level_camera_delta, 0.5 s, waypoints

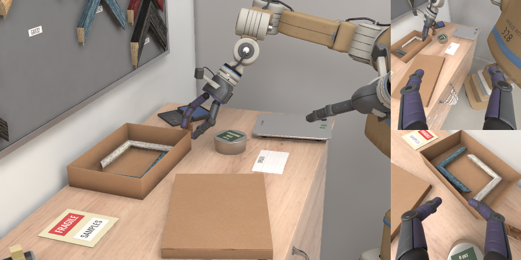R -29 507 1217, -62 75 -24, -40 -4 92, 52, tips 0 -37 146, 0 33 147. L 272 353 884, -17 57 81, 98 5 17, 126, tips 0 75 146, 0 -74 147. Camera 605, -1 39 92, 100 3 0

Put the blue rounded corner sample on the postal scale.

R414507432495541514484t500506500i500497500 L500500499500500500500
